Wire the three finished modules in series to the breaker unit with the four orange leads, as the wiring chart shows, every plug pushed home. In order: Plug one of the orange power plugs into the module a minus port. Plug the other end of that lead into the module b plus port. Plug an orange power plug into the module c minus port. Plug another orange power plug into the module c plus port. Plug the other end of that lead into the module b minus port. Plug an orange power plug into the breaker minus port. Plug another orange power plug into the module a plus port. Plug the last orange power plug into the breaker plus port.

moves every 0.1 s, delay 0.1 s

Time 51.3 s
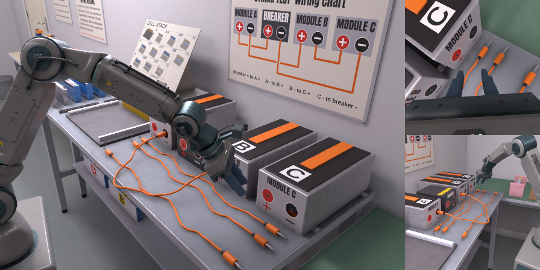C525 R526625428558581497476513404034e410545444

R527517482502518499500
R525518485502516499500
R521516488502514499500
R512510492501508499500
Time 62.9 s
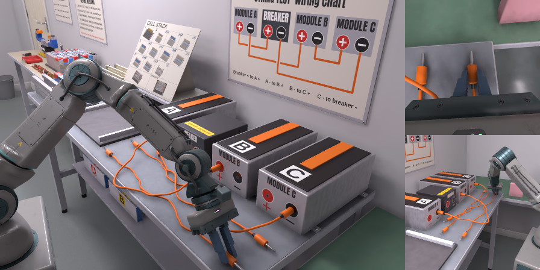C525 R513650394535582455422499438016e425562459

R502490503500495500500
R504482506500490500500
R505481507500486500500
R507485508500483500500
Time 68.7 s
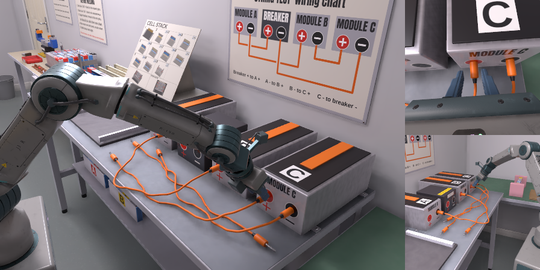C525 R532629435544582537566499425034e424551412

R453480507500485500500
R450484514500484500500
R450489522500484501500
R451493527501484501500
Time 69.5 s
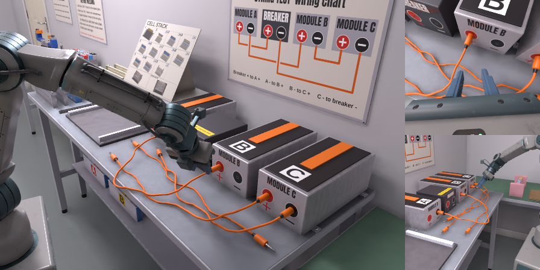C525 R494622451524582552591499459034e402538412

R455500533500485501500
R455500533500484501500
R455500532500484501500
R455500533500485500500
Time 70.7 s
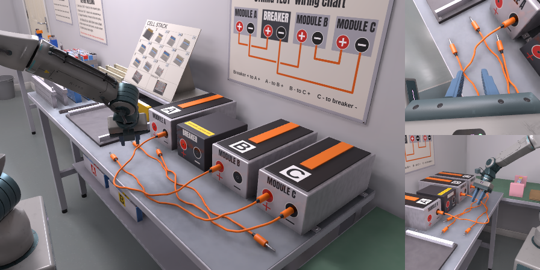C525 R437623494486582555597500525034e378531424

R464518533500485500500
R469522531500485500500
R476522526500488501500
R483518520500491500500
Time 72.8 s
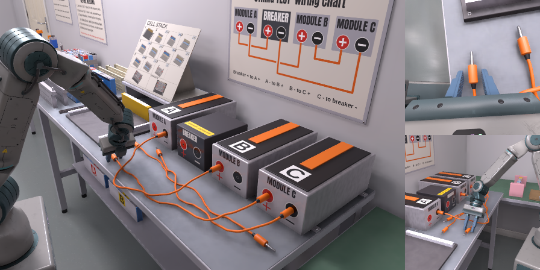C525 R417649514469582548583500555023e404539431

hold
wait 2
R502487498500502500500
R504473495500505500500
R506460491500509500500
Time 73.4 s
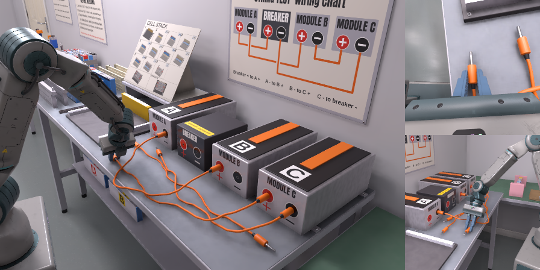C525 R418647513469582548584500554016e402538431

R510454487500512500500
R513451483500514500500
R515452479500515500500
R519457474500516500500
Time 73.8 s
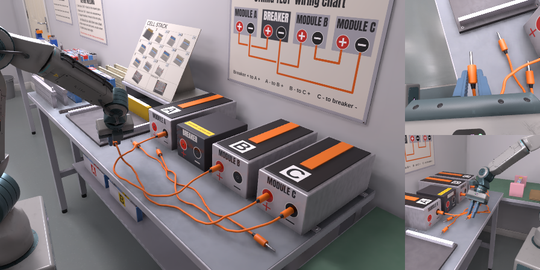C525 R422629508478582553592500539016e382532427

R523463468500516501500
R526470462500516501500
R528476458500515500500
R529481456500515500500
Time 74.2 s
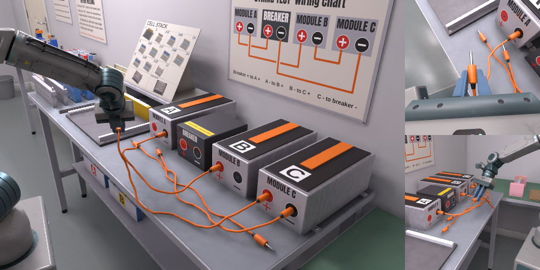C525 R431612495491582557599500516016e364530426

R531484456500515500500
R534489457500516500500
R537493458499516500500
R540498460499516500500
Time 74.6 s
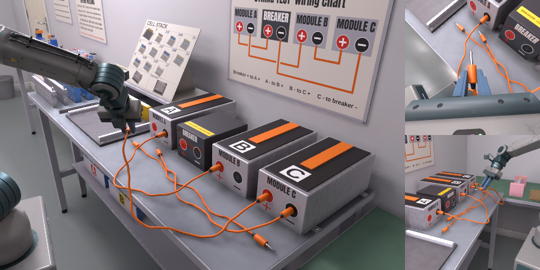C525 R444605476504582558600500493016e360530425

R542503462499517500500
R544508465500517500500
R545513467500516500500
R546517470500516500500
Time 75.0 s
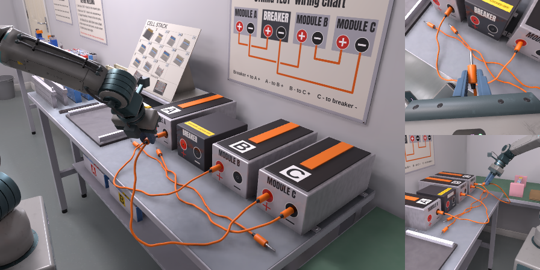C525 R462606460517582555595501469016e369530423

R547519474499516499500
R547524480499516499500
R546528485500516499500e538508486
R545533492500516500500
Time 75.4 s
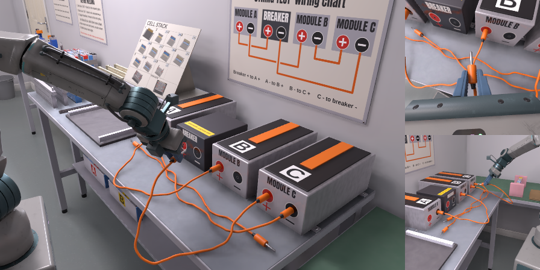C525 R482614448529582549585501448016e384532418

R543535498500516500500
R539535504500515499500
R535532506499514499500
R528524509499511499500
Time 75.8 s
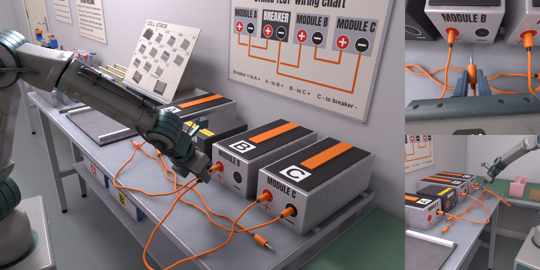C525 R501629446539582541571501430016e401537414

R519517511500507500500
R509507508500504500500
R503502503
hold
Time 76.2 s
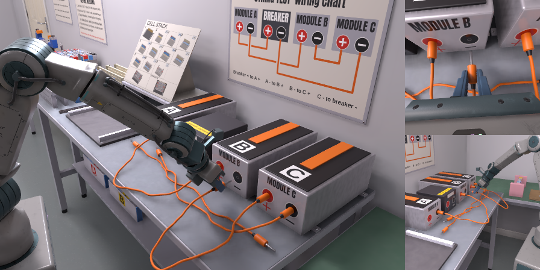C525 R510637449544582536562501422016e410542416

hold
R505499506500500499500
R509499511
R510500510
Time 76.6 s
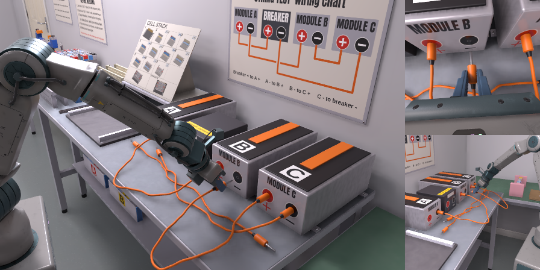C525 R510636450545582535562500421016e411542417

R508500507
R508499506
R509500508
R511500509
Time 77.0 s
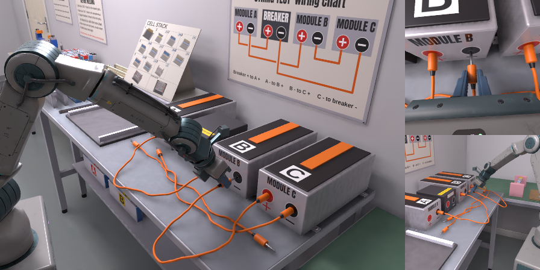C525 R514636454545582535562500421016e414543419

R512499510
R512499511
R512500511
R513499511
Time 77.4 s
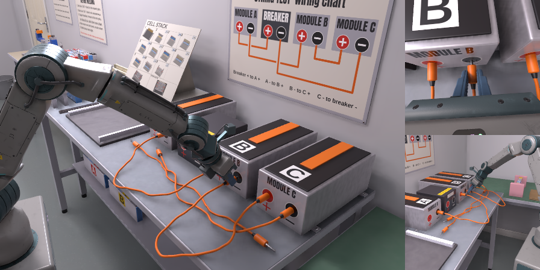C525 R518636457544583535562500421016e417546421

R512500511
R507500507
hold
R505499505
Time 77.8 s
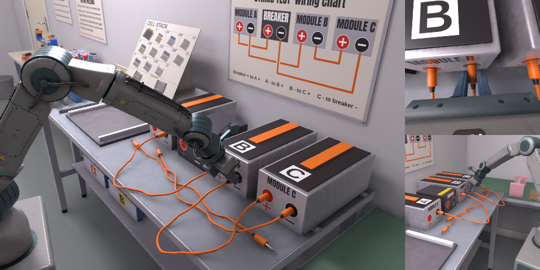C525 R520636458544583534562500421016e419547423

R502499503
R500499501
R499499500
R498499500
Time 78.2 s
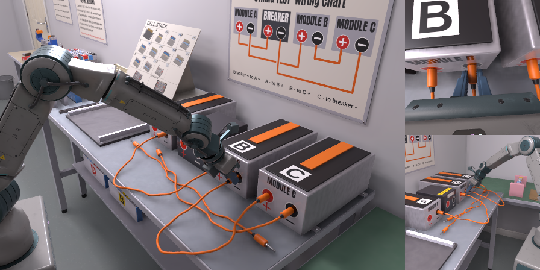C525 R520636458544583535562500421016e418546422

hold
hold
R499499501500499500518
R499498501
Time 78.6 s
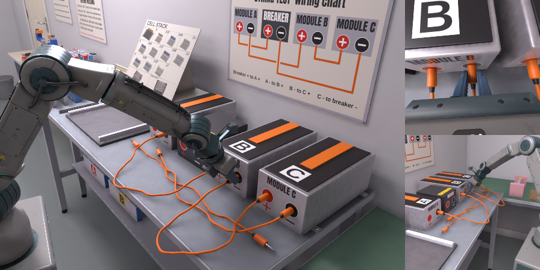C525 R520636458545582535562500421016e418546422

R494489499
R486479495500497500500
R472475496500491500500
R460477500500485500500
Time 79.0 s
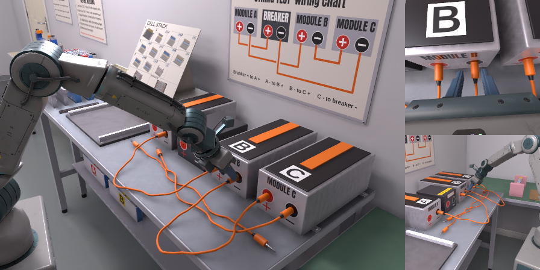C525 R514629458543582538567499426034e411542420

R456481508500482500500
R456485517500481500500
R460490527500481501500
R462494533501481501500
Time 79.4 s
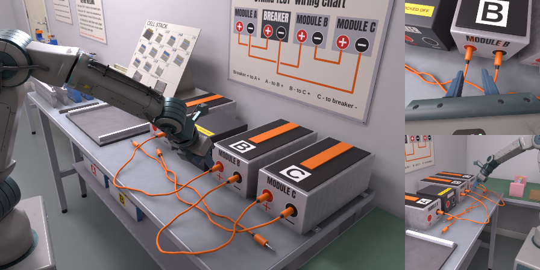C525 R497623462534582546582499443034e402537418

R465498539501480501500
R466499542500481500500
R467500544500481500500
R466500543500481500500
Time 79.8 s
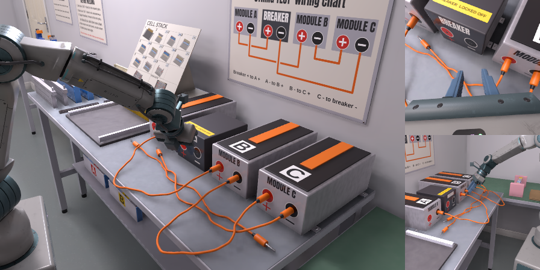C525 R482622479519582554595499468034e397536419

R468501543500481500500
R469503543500481501500
R471507543500481501500
R474512542500481500500
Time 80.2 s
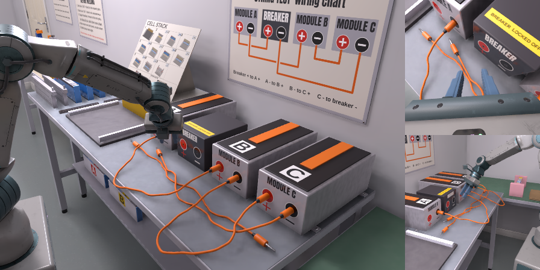C525 R469623497503582557600500496034e398536423

R477518541501482500500
R482521539501483500500
R487522533500485500500
R491519525500488500500
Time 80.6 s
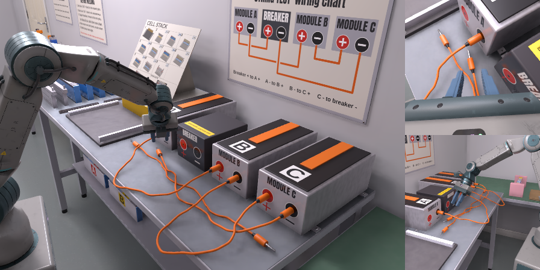C525 R460631515488582556597499522034e408541428

R495511514
R498503504500498500500
hold
hold
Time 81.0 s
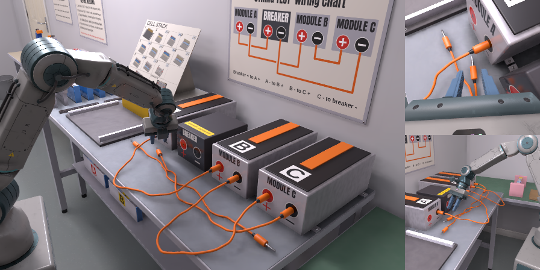C525 R458635520483582554595499531034e415545431

R500509503500499500494
R499519506500498501500
R499526506500498501500
R499526505500498500500
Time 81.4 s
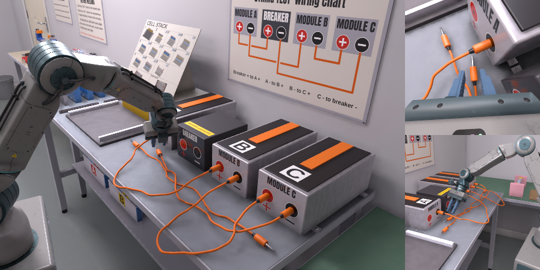C525 R457640521481582554595500532028e417547432

R498523502
R499518501
R500509500
hold
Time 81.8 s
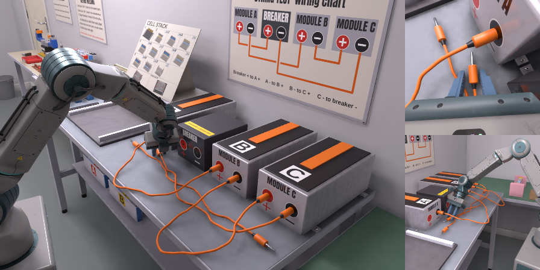C525 R457649522480582554594500534028e423551434

hold
R500500500500500500472
R500500500
hold
hold
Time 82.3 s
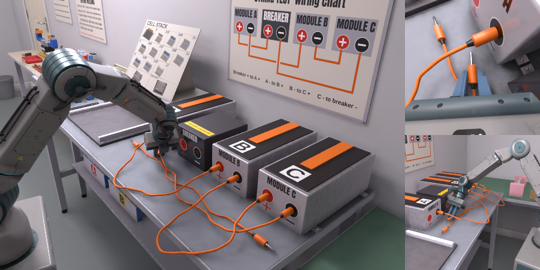C525 R457649522480582554594500534017e423551434

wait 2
R499488497501503500500
R497477493501508500500
R494471487500513500500
R494473484500516500500
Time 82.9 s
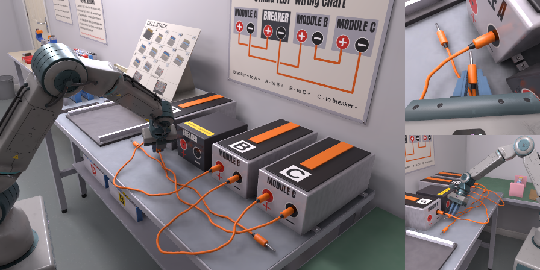C525 R456643520485581556596500526017e419548432

R496474481500517500500
R499476479500518500500
R502479477500518501500
R504482475500518501500
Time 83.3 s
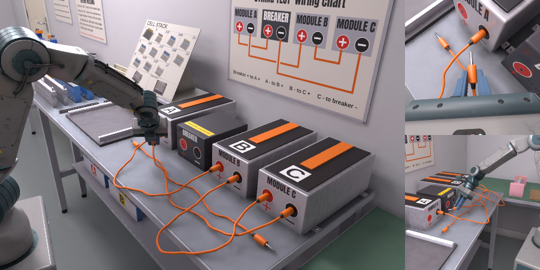C525 R455632512500582558600500500017e403538428

R508484473499518500500
R509487472499518500500
R512491472500518500500
R515495473500518500500
